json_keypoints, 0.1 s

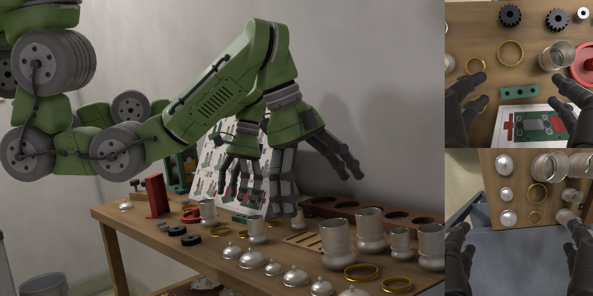R 380 -500 183, 14 -15 -98, 99 1 14, 126, tips 18 -74 147, 18 74 147, -18 74 147, -18 -74 147. L 507 -10 80, -38 2 -93, 6 100 0, 87, tips 18 52 146, 18 -52 147, -18 -52 147, -18 52 147. Base. Camera -185 -1222 430, 48 86 -16, 85 -50 -17
{"right": {"points": [362.9, -482.3, 300.7, 307.9, -501.0, 172.8, 452.5, -499.2, 193.8], "thumb": [18.4, -73.9, 146.7], "index": [18.4, 73.7, 146.7], "middle": [-18.4, 73.7, 146.7], "ring": [-18.4, -73.7, 146.7]}, "left": {"points": [552.2, -13.1, 190.8, 510.2, 43.2, 79.6, 503.8, -64.1, 79.7], "thumb": [18.4, 51.9, 146.5], "index": [18.4, -51.6, 146.7], "middle": [-18.4, -51.5, 146.7], "ring": [-18.4, 51.6, 146.5]}, "base": [0.0, 0.0, 0.000]}

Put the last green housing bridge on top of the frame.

{"right": {"points": [363.0, -482.1, 300.6, 308.1, -500.6, 172.6, 452.6, -498.8, 193.7], "index": [18.4, 73.6, 146.7], "middle": [-18.4, 73.6, 146.7], "ring": [-18.4, -73.6, 146.7]}, "left": {"points": [552.0, -11.6, 172.1, 508.1, 44.7, 61.6, 501.8, -63.0, 61.8], "thumb": [18.4, 51.9, 146.3], "index": [18.4, -51.5, 146.5], "middle": [-18.4, -51.4, 146.5], "ring": [-18.4, 51.8, 146.3]}, "base": [0.0, 0.1, 0.000]}
